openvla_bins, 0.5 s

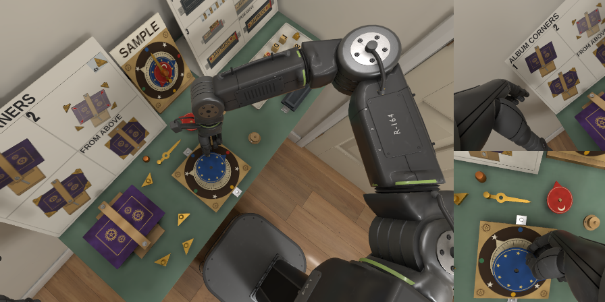R -47 19 628, 16 91 39, -22 -35 91, 0, tips 18 54 94, 20 63 106, 5 62 105, -8 34 56, -18 33 50. L -340 210 361, -8 27 96, 78 61 -11, 81, tips 13 10 103, 18 -89 104, 3 -90 105, -11 -90 102, -24 -88 86. Base. Camera 685, 8 -27 -96

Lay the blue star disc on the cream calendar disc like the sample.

127 131 132 129 123 108 1 128 128 128 128 128 128 128 128 128 128 128 128 128 128 128 128 128 128 128 128 128 255 128 128 128 128 128 128 128 128 128 128 128 128 128 128 128 128 128 128
